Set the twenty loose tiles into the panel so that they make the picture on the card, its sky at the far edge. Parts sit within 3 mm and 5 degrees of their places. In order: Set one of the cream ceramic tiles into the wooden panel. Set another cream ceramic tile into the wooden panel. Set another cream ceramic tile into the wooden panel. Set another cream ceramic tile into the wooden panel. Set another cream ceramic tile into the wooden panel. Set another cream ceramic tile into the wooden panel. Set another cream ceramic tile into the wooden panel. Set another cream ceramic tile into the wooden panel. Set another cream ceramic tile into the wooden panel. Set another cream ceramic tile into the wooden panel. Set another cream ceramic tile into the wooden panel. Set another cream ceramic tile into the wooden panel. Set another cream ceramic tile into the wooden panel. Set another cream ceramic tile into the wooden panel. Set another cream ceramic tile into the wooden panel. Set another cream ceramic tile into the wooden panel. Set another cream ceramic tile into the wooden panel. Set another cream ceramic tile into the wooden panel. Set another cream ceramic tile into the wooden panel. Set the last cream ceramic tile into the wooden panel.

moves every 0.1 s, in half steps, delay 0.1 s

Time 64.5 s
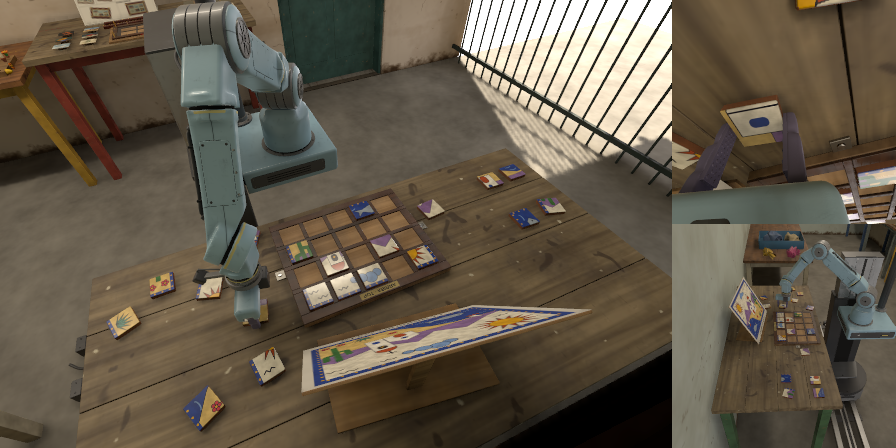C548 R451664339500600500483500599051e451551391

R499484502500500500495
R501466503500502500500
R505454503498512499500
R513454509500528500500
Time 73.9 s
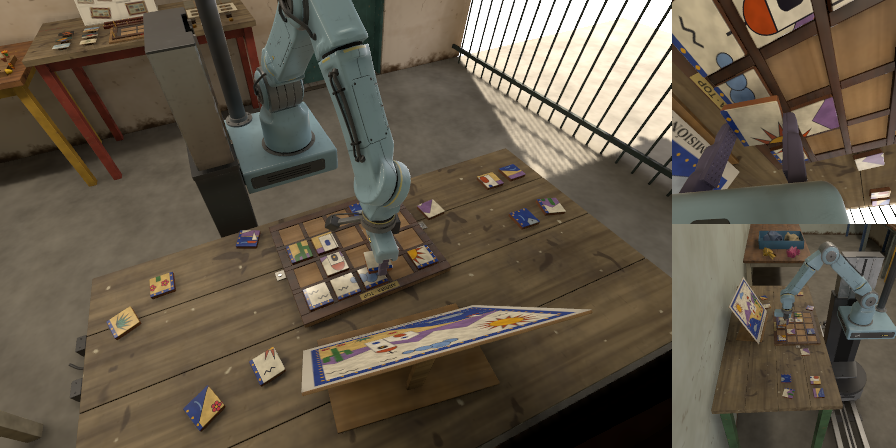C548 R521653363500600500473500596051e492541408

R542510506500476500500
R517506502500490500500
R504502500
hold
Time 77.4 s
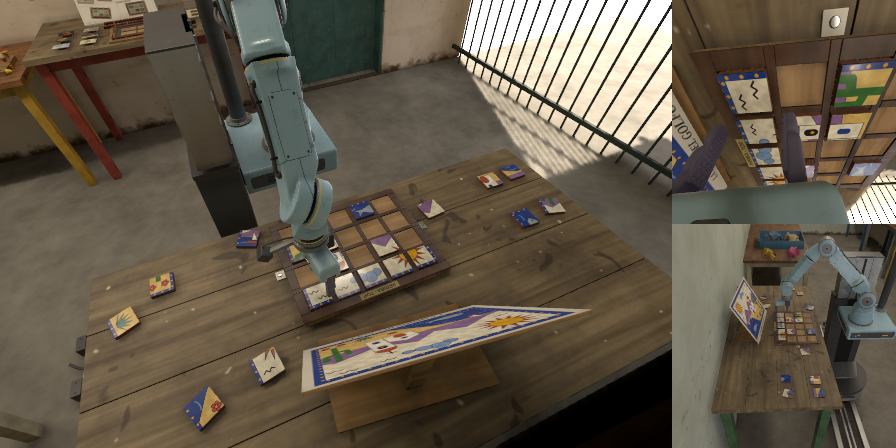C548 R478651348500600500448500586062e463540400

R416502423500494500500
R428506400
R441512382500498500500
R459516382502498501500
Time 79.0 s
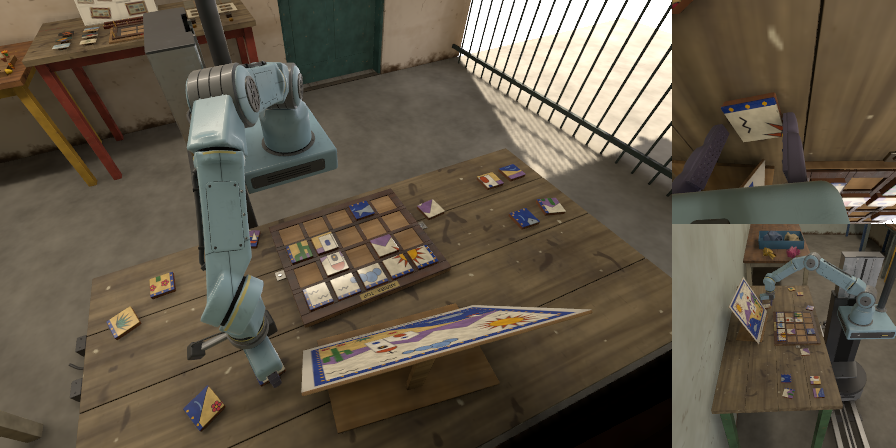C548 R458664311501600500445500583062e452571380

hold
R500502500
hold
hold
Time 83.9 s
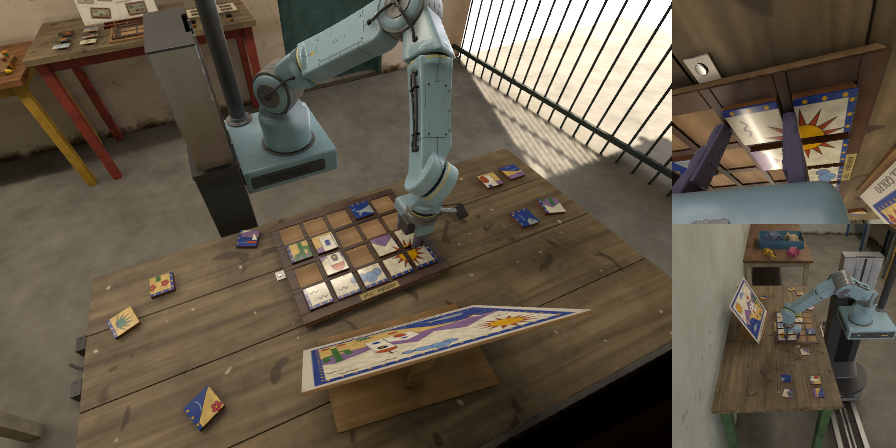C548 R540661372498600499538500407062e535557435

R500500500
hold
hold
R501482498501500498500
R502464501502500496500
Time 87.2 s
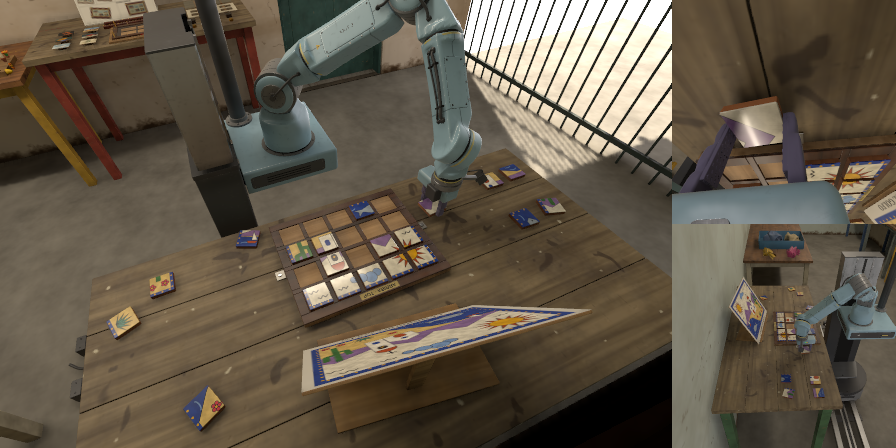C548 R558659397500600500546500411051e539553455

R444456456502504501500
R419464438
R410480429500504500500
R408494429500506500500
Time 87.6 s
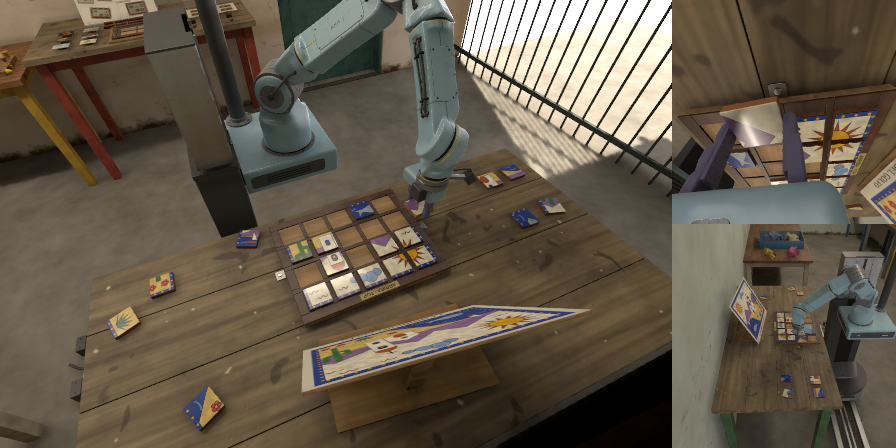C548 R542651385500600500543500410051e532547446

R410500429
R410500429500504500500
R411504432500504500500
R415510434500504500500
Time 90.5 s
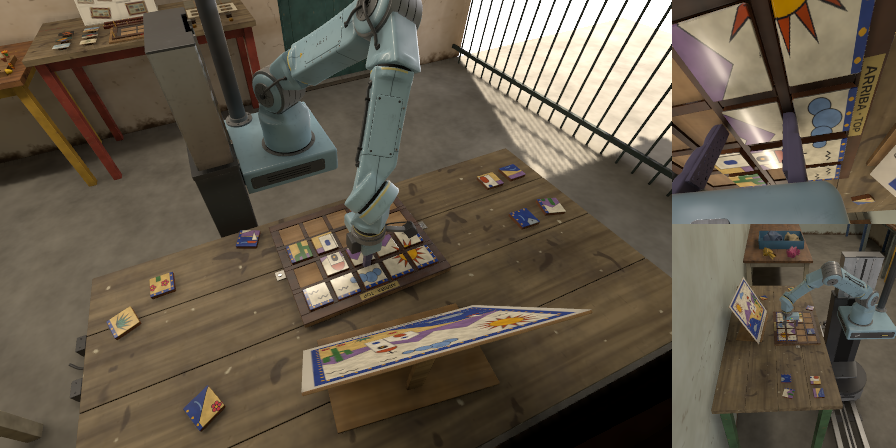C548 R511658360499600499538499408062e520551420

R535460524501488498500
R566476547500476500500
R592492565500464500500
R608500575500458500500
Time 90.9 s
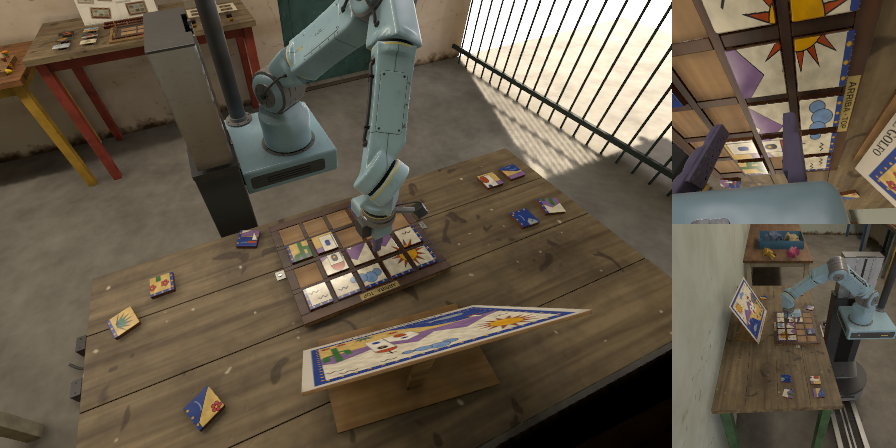C548 R521651368500600500551500414062e523546431

R607500577500458500500
R605500576500458500500
R609502576500458500500
R608500575500460500500
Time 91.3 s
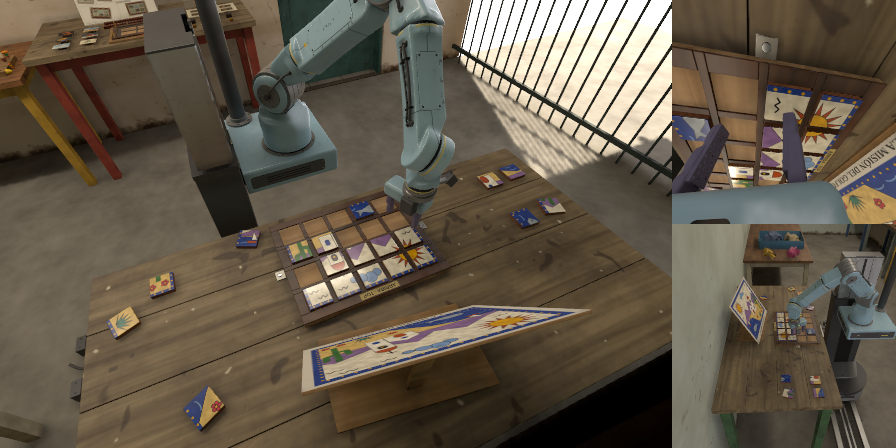C548 R545651385500600500576500435062e530546444

R605500576500460500500
R605500576500460500500
R607502577500458500500
R608500575500458500500
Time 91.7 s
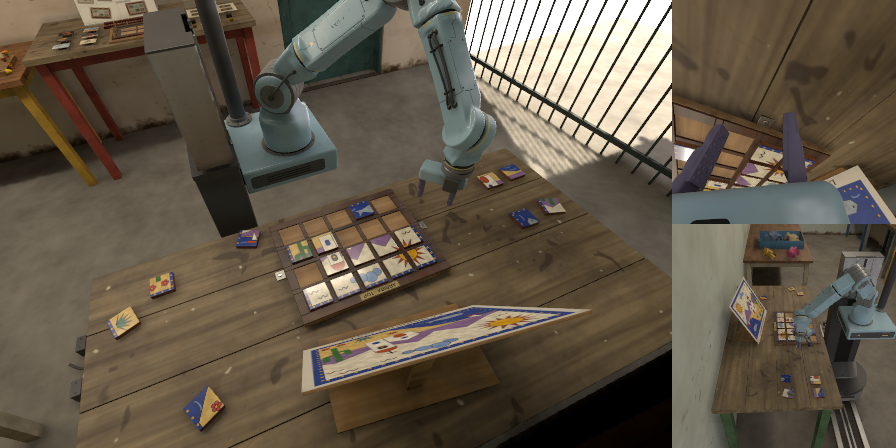C548 R569651401500600500592500461062e536549455

R607500577500460500500
R605500576500460500500
R605502576500458500500
R605502576501458498500
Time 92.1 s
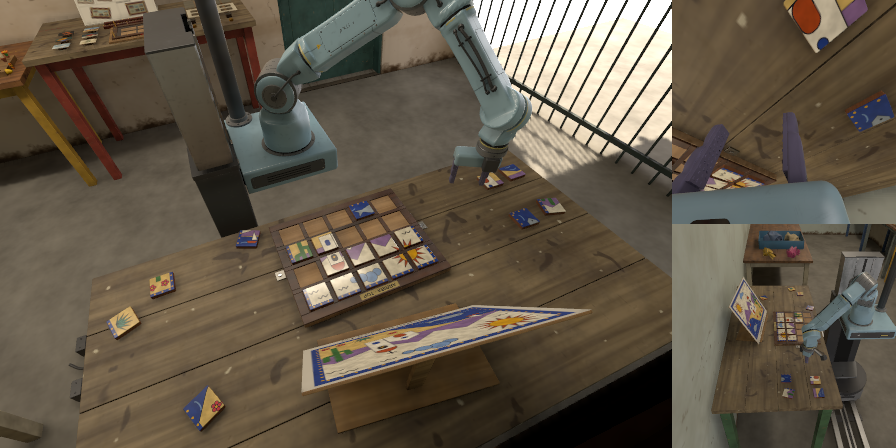C548 R592651418500600500600500492062e543556463

R607502577501458498500
R605506576500460500500
R599512571500462500500
R582516560501468498500
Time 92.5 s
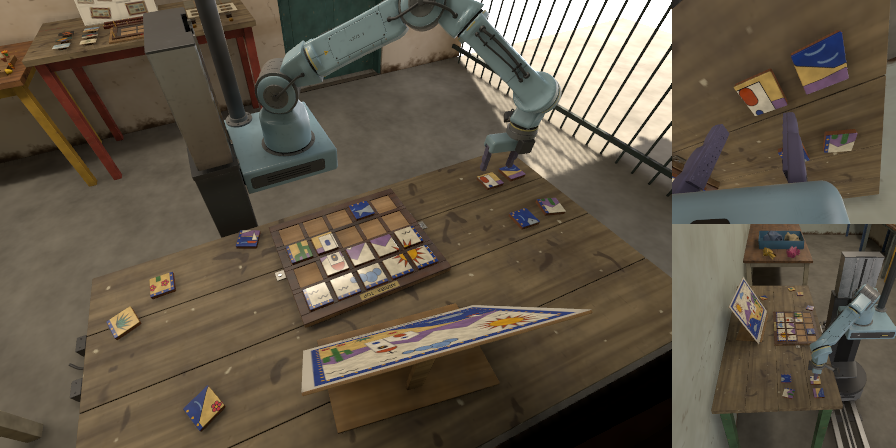C548 R618652436500600500596500527062e550570468

R560516542501478498500
R535512524500486500500
R515506510
R505502503
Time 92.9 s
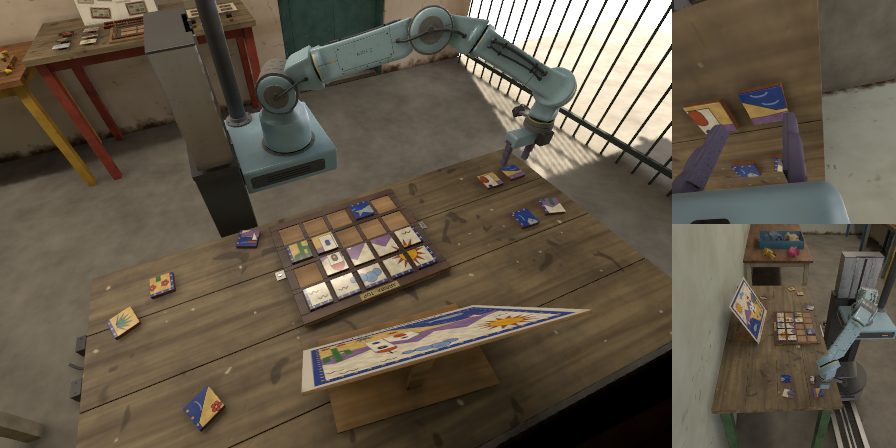C548 R627655443499600500592501538062e554579468

R501502498501500498500
hold
R500498500
hold
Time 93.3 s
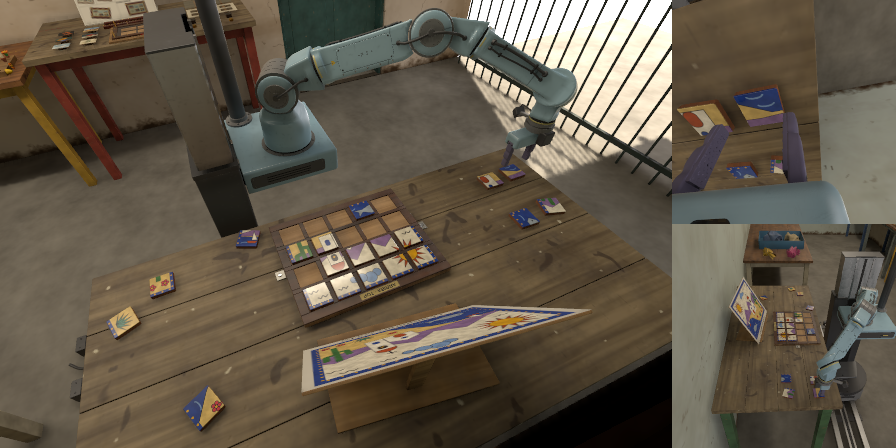C548 R627655443500600500592500538062e554579468

R500500500
R500512496
R503530490
R503540490
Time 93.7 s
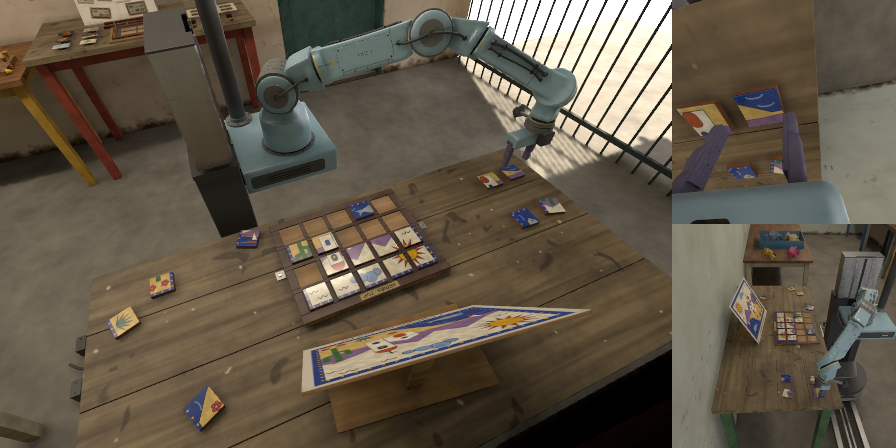C548 R627657442500600500592500538062e555582467

R502536496
R500528500
R500518500
R500508500500502500486
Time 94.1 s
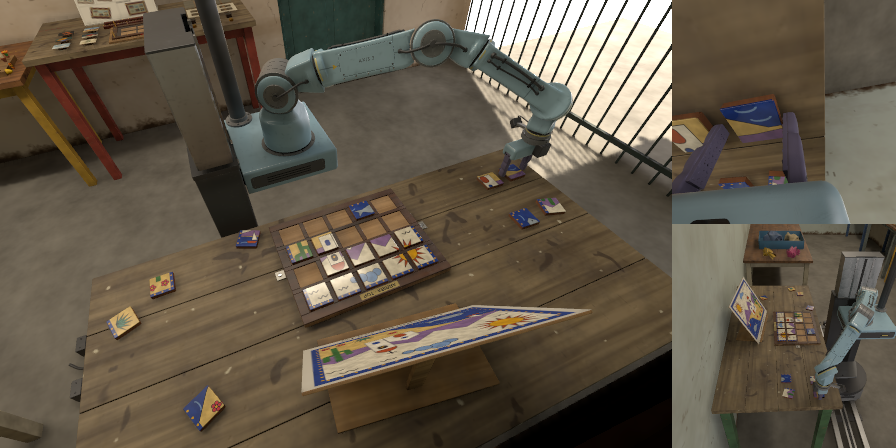C548 R628664441500600500592500538062e555585466

R500502500
hold
hold
hold
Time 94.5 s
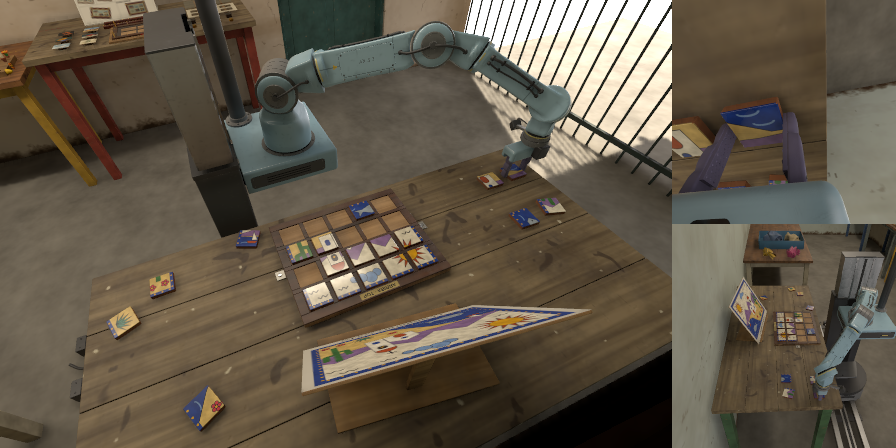C548 R628664441500600500593500537051e556586466

R500500500500498500495
hold
hold
R500482500
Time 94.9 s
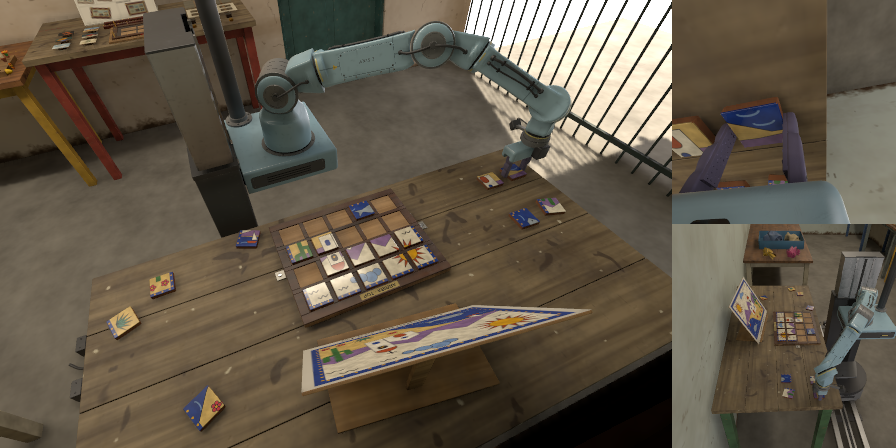C548 R628664441500600500592500538051e556585466

R496464498
R484454492
R468454484
R441458470
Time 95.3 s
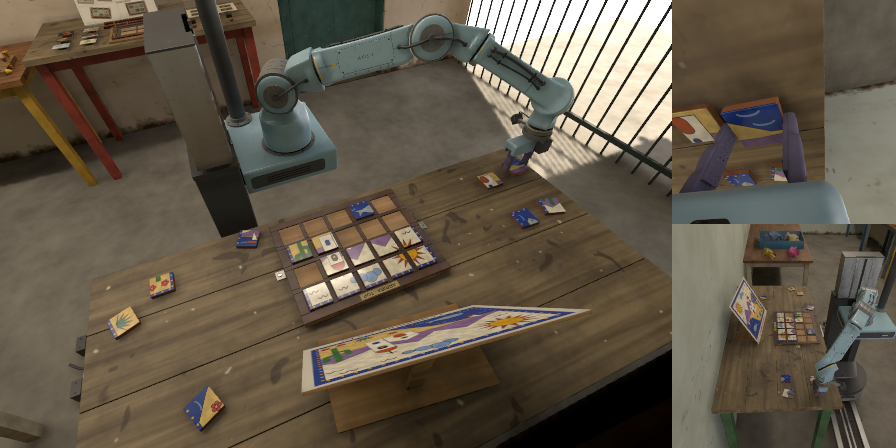C548 R625657440500600500592499538051e553576467

R418466458
R404480451
R397492447
R394498448
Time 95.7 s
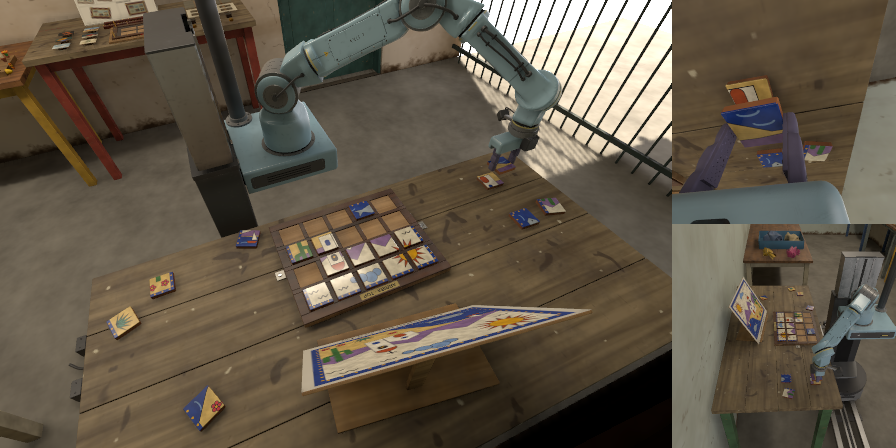C548 R604651429501600500592499538051e543558464

R394498448
R393500445
R393500445
R397498447
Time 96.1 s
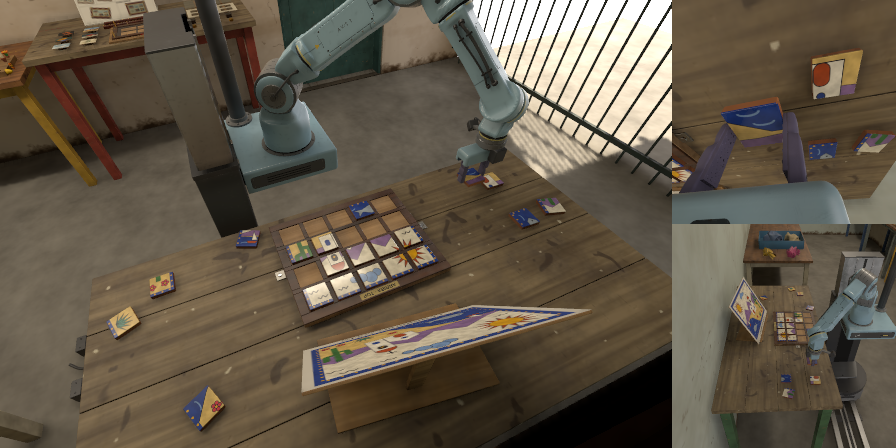C548 R583651419501600500592499538051e534546457

R395498446
R393500445
R394500448
R392498447
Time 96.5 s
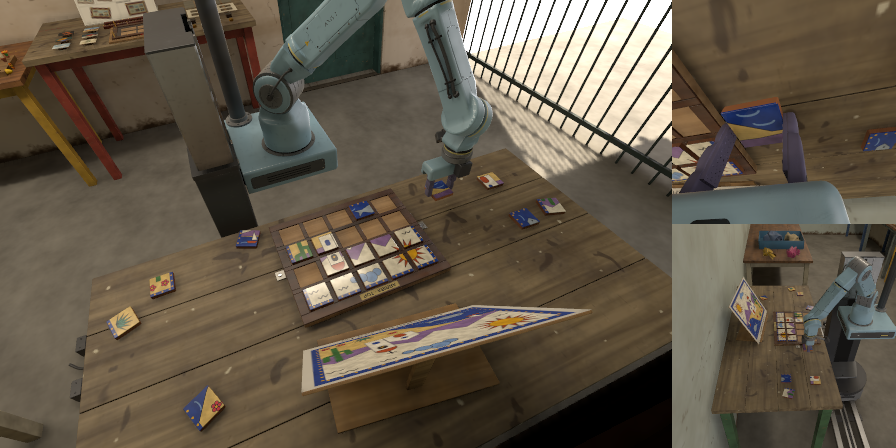C548 R557651406501600500592499538051e523538447

R394500448
R394504448
R400508449
R413512455
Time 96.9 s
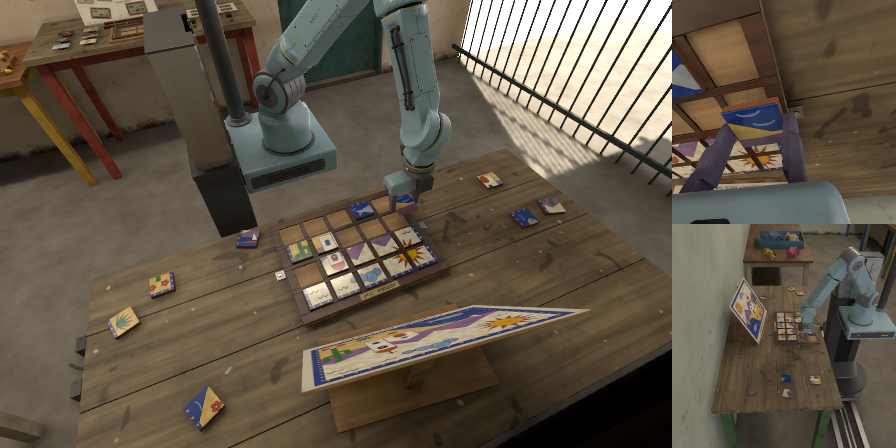C548 R536652396501600500592499538051e513534436

R430514466
R458512481
R479508489
hold
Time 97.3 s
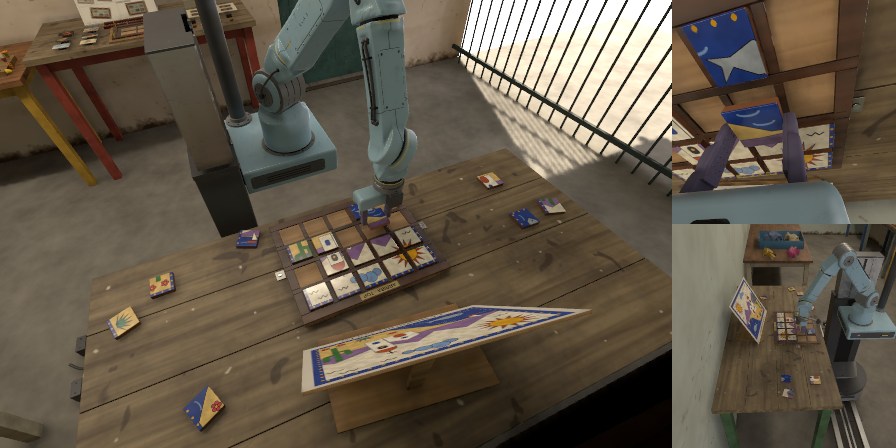C548 R523655390501600500592500538051e508534429

R498500499
hold
hold
R501512503511502497500
R500522504519502494500
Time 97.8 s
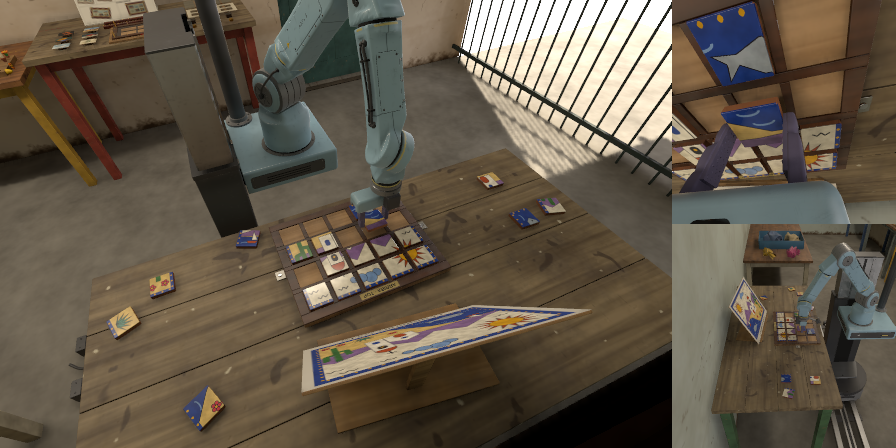C548 R523655390501600500592499538051e507535427

R500522500513500496500
R500516500
R499510497
R496506494
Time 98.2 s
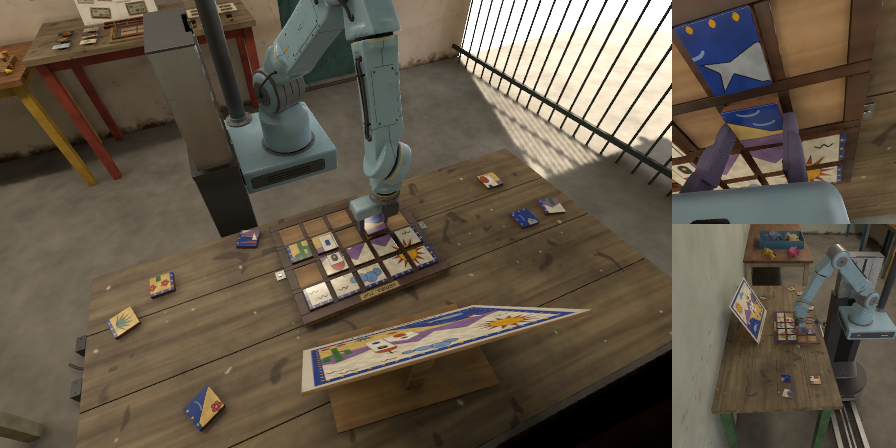C548 R523659390503600509593494537051e506538422

R498504495493500505500
R500506500487500509500
R502504501489500508500
R503502504496500503511
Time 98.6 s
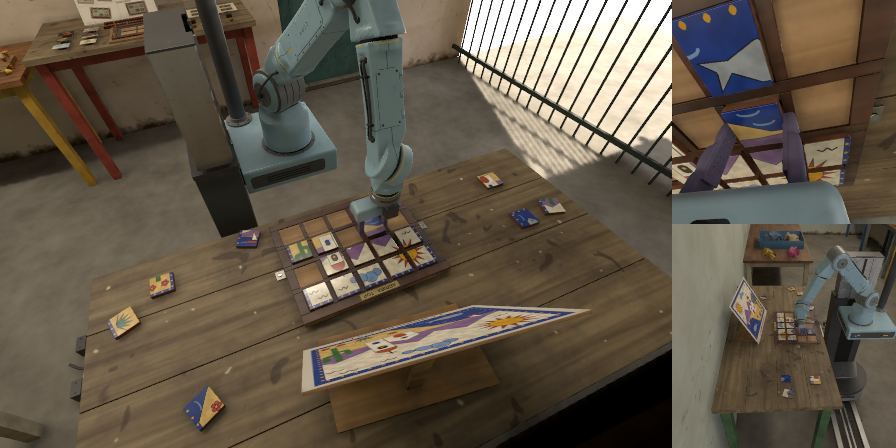C548 R523661390499600503593500537051e510539425

hold
hold
hold
hold
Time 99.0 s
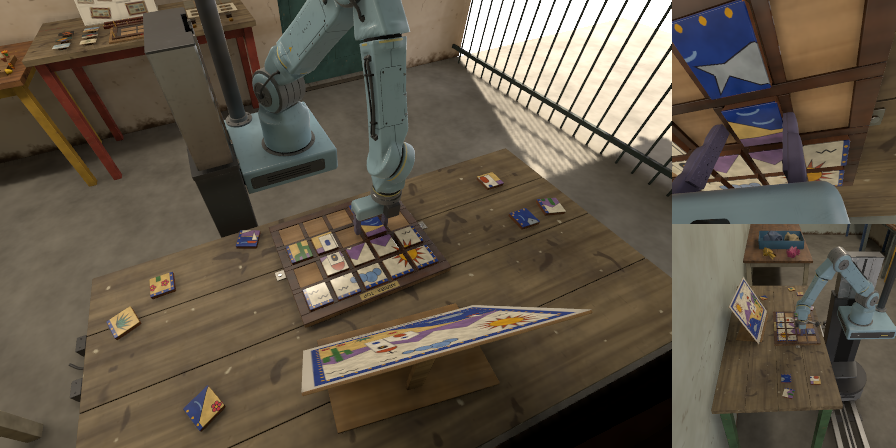C548 R523661390499600502593500537062e511539426

hold
R501482498498500499500
R504466500496502498500
R516456508496508498500
R535458516498518499500
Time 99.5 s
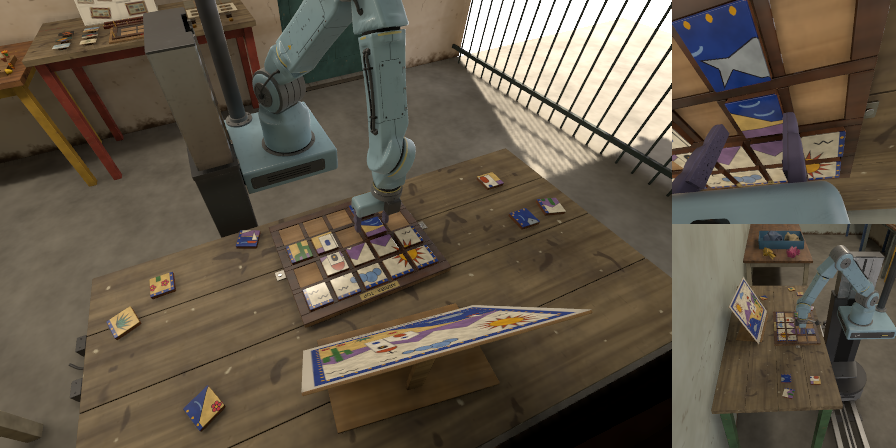C548 R524656390500600500593500536062e509535431

R567474527500536500500
R594492539500552500500
R609502547500560500500
R609502547500562500500
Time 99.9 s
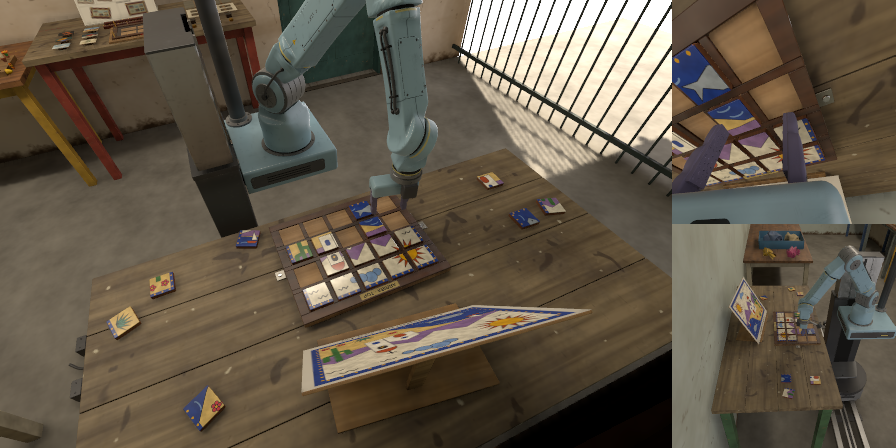C548 R540651397500600500600500505062e521537444

R607500546498560499500
R607500546498560499500
R606500547500560500500
R605502545500560500500
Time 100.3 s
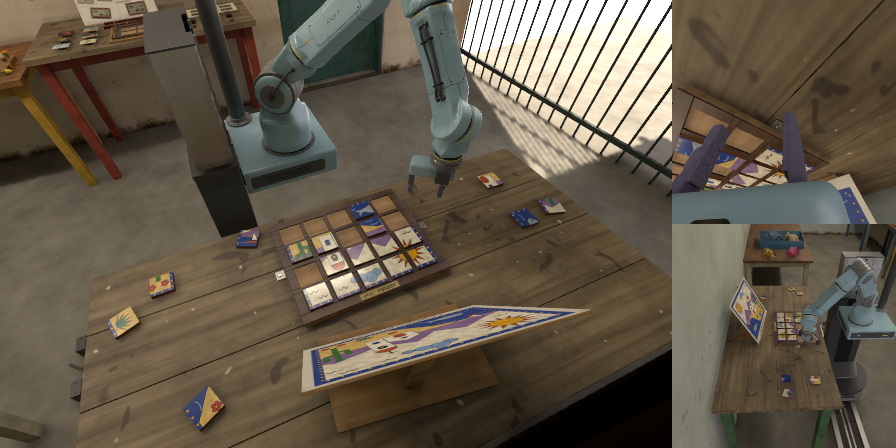C548 R564651407500600500592500460062e535546459

R607502546498560499500
R607502546498558499500
R605506545499558497500
R601512545499556497500
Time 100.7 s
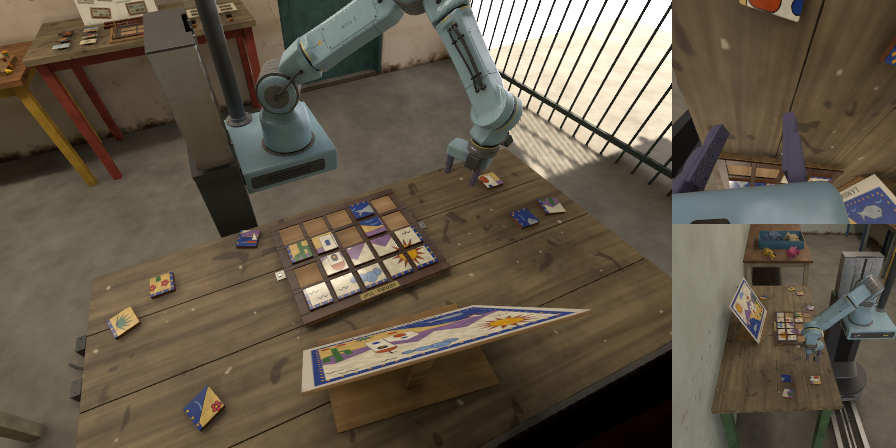C548 R588651417499600500564501423062e545560472

R580516536499546497500
R559516526500534500500
R534512513500520500500
R516508504499508497500
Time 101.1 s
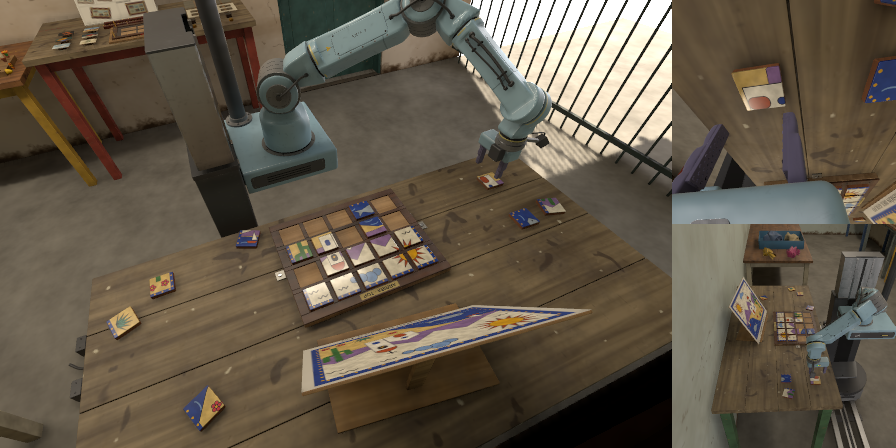C548 R604654424499600500537501407062e551571476

R504502500499502497500
hold
hold
hold
R500520496
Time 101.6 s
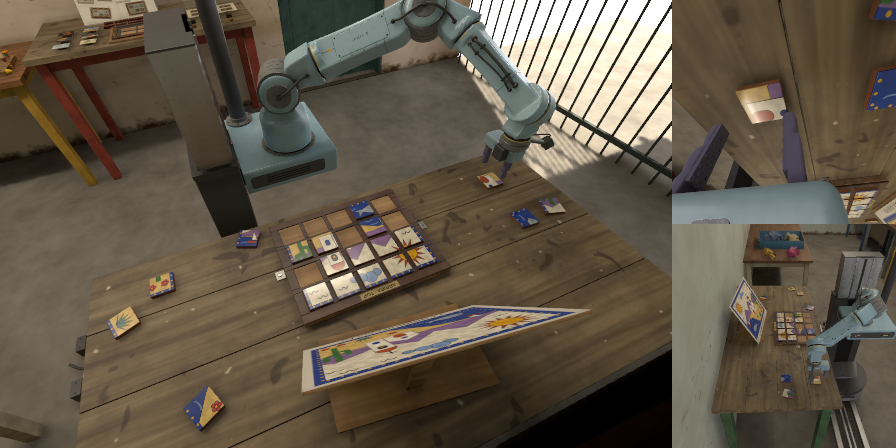C548 R605655424500600500535500406062e551571476

R499538493
R500542496
R501532498
R500522500
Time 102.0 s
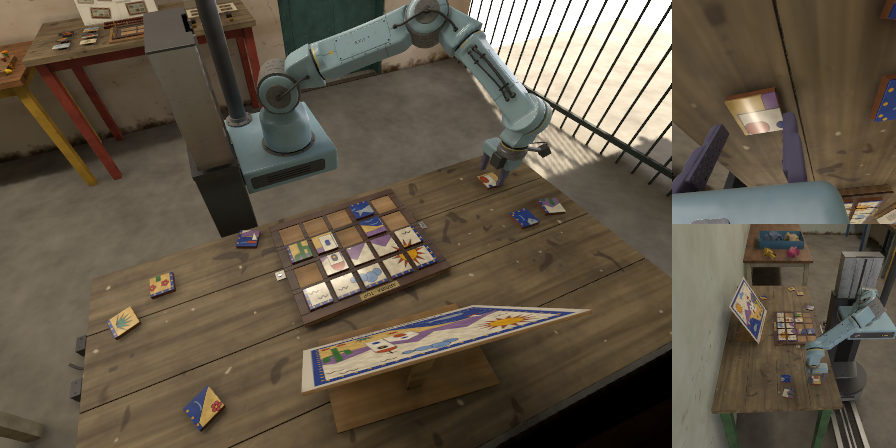C548 R605662424500600500535500406062e553576475

R500512500500502500486
R500504500
hold
hold
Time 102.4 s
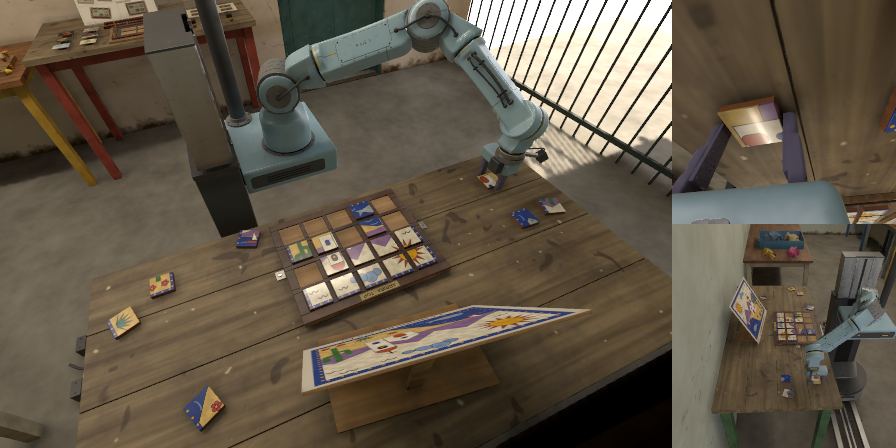C548 R605665424500600500534500406051e553577475

hold
hold
R500482500500498500495
R496464498
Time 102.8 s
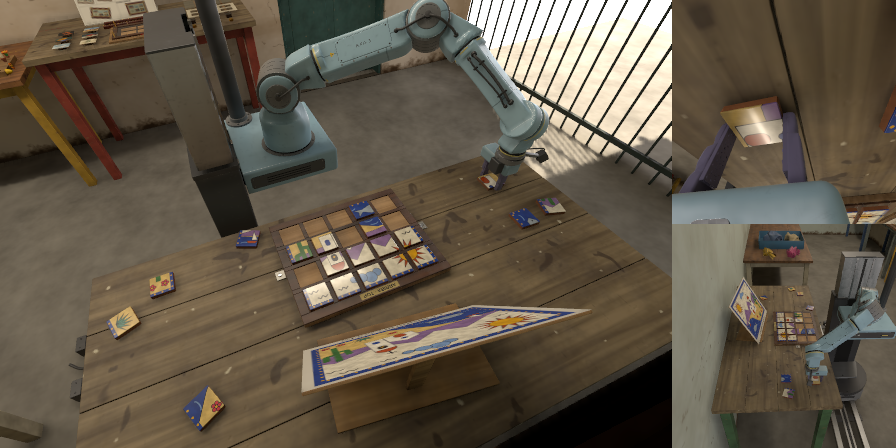C548 R605663423500600500535500406051e553576475

R484454492
R464454482
R429458464
R398466450502500501500
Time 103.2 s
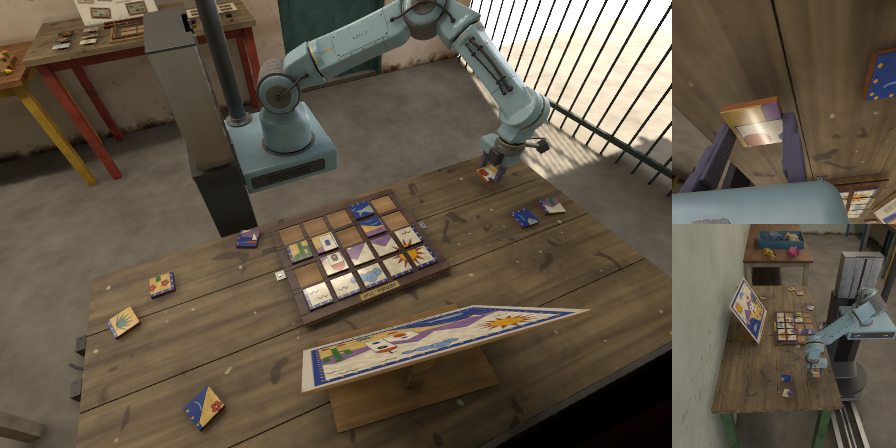C548 R596654419500600499535499406051e549566475

R387480444
R385494444
R385500444500498500500
R383500443
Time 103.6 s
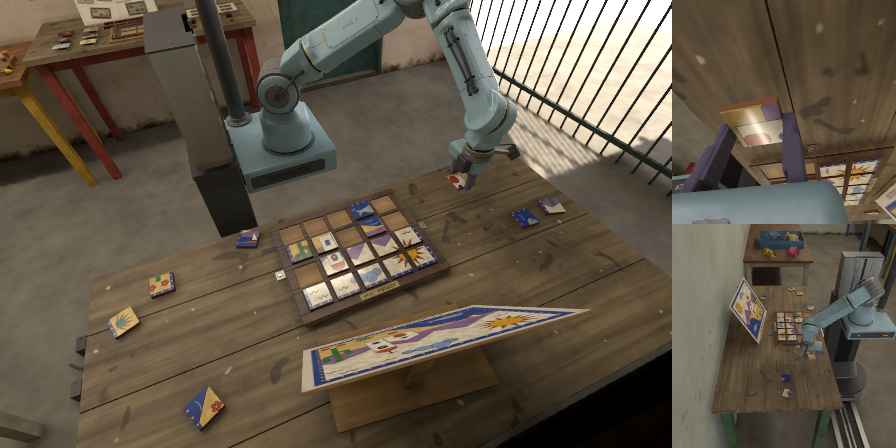C548 R571651407501600500536500407051e541553467

R385498444
R387500444501500503500
R383500443
R385500444500498500500
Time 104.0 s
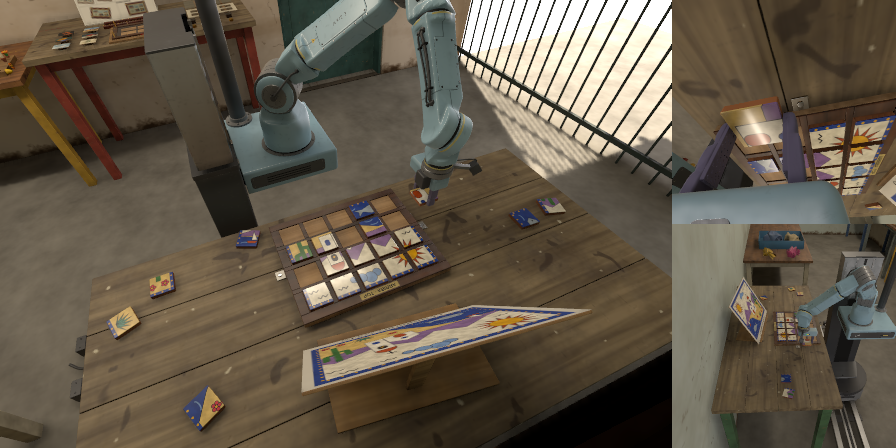C548 R545651395500600500536500407051e533546454

R383500443500498500500
R385500444
R388504447
R393510450499498502500
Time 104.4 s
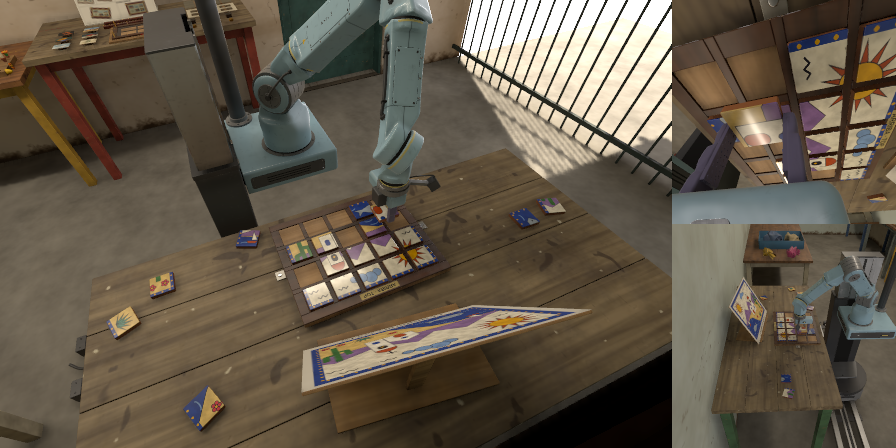C548 R520652383500600500537500407051e523542438

R412514457
R433514468
R462510483502500501500
R484506492
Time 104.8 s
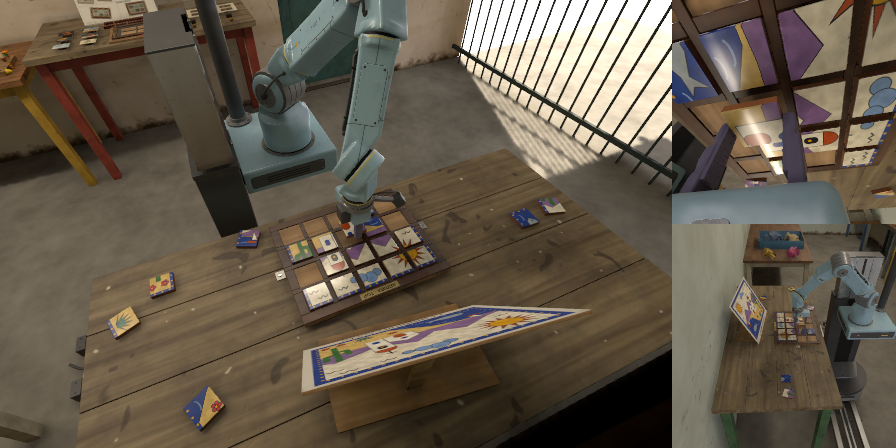C548 R505655375500600500538500408051e517542428

R495502497
R498500499
hold
hold
R501512498487500503500
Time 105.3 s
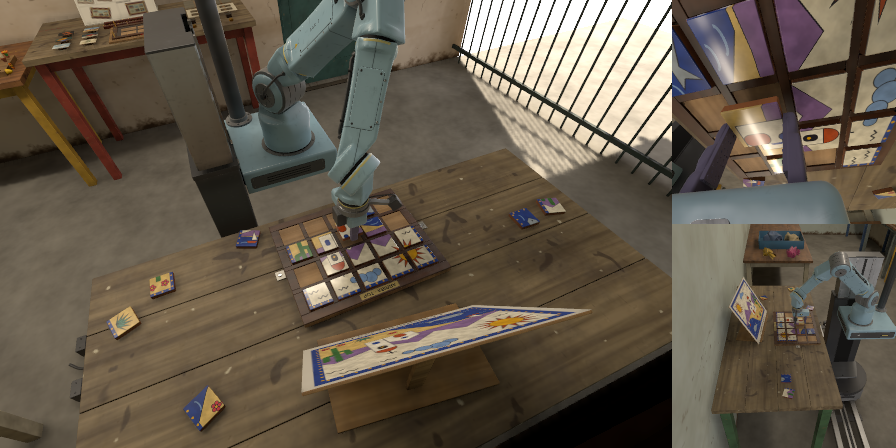C548 R504655375500600500538500408051e517543427

R502522496478500507500
R503520499484500505500
R502516501
R500508504
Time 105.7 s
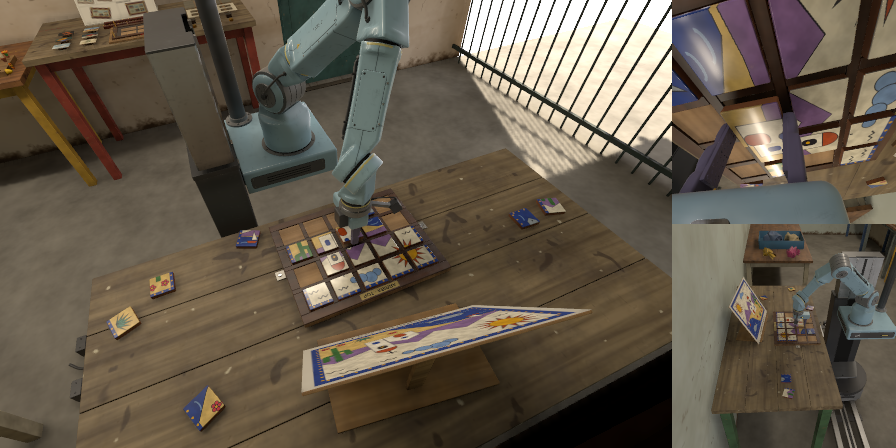C548 R505659375496599490538492408051e519544428

R503504508503500499500
R502506505510500498500
R502508501516500499500
R501506498512500499500
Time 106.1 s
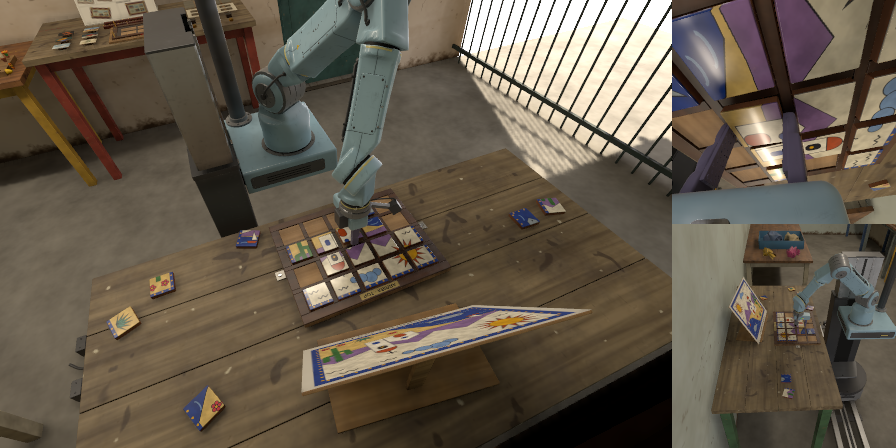C548 R504660375497600494538496408051e519545426

R502504496505500498511
hold
hold
hold
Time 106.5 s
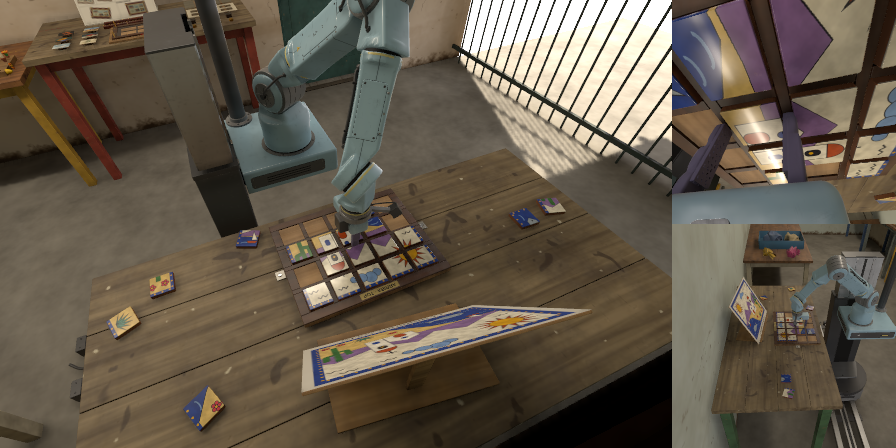C548 R505661375498600498538499408062e519546425

hold
hold
R500482500501500498500
R500464500505498496500
R492456503504488497500
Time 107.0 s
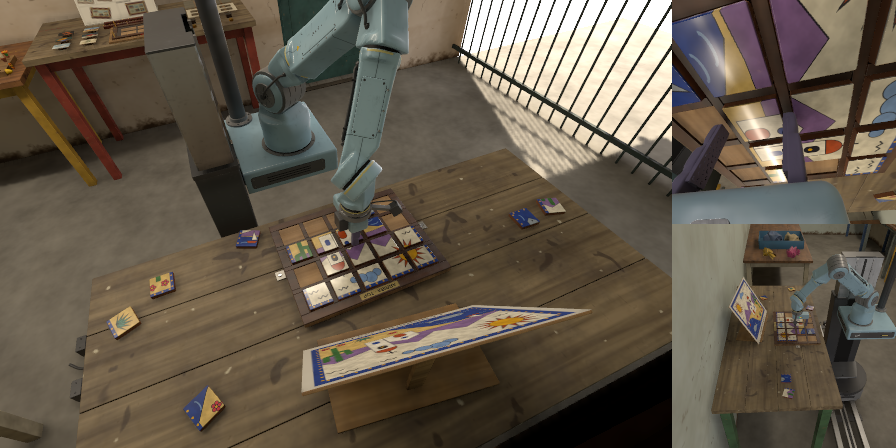C548 R505657375499600500539500408062e518544426

R478460504501476498500
R457476509500452500500
R440492512500430500500
R435500514502422501500
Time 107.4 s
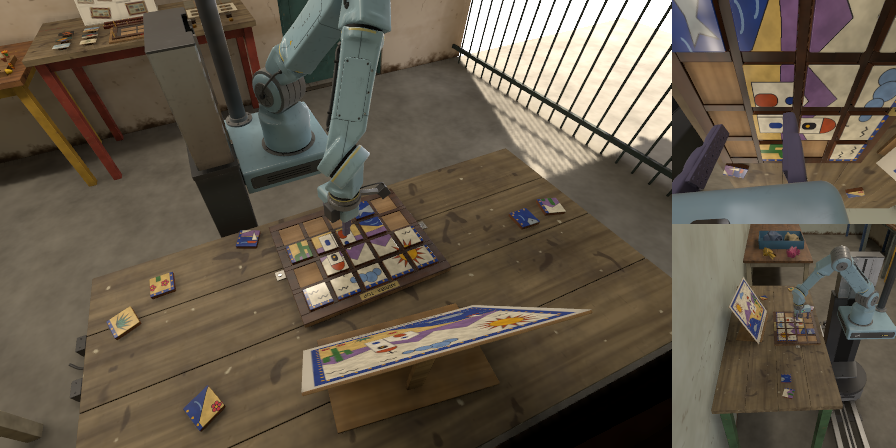C548 R496651377500600500568500427062e507536425

R432500515502420501500
R432500515500420500500
R434500516500422500500
R434500516502422501500
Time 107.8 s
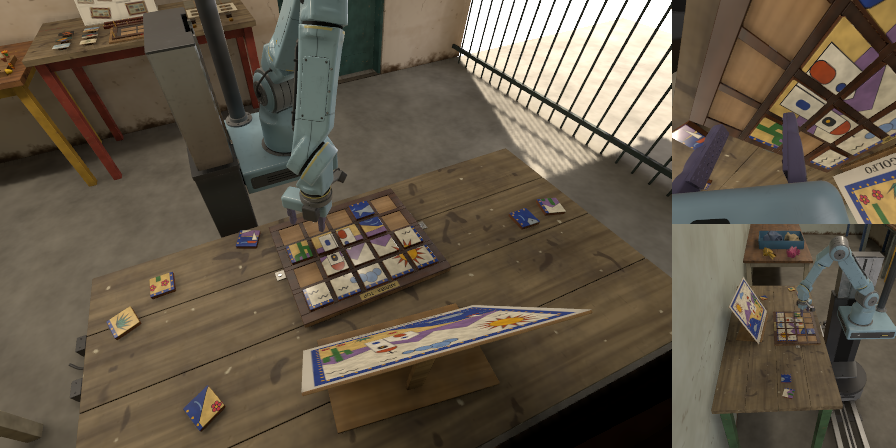C548 R481651380500600500598500480062e489530420

R435500514502422501500
R432500515501422498500
R432500515501420498500
R432500515500420500500
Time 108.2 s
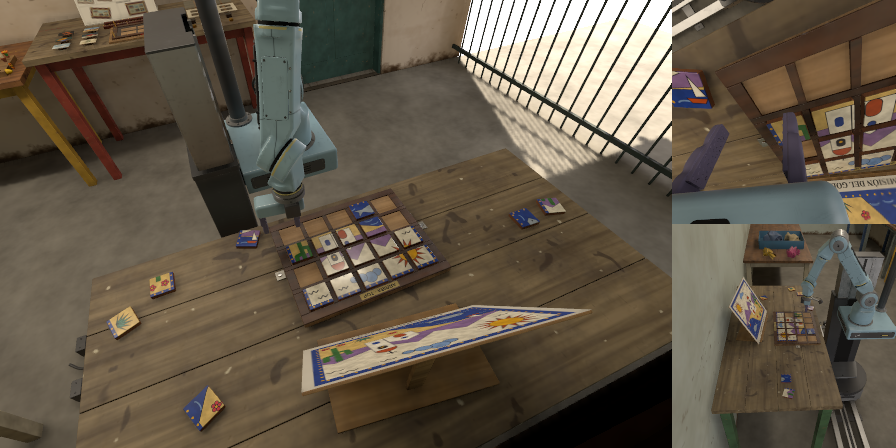C548 R466651383501600500592499540062e472527418

R434500516500422500500
R434500516500422500500
R434500516500422500500
R434504516500422500500
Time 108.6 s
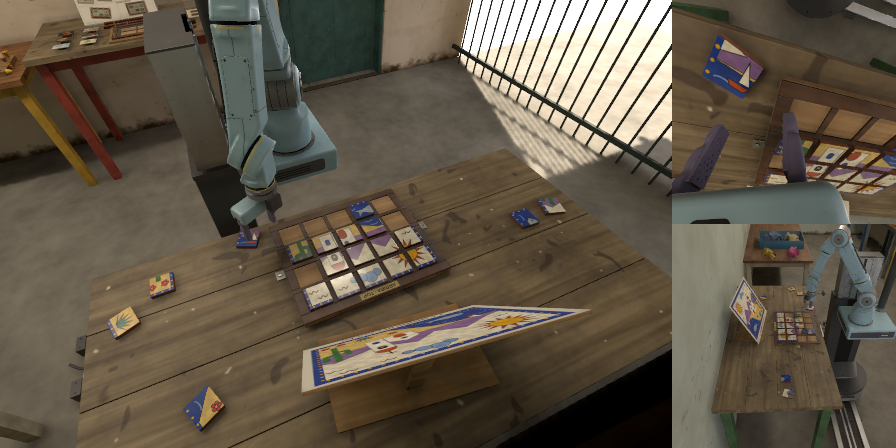C548 R452651387500600500553500585062e456525418

R437510513500426500500
R447516511500438500500
R461516510500456500500
R477510506500474500500
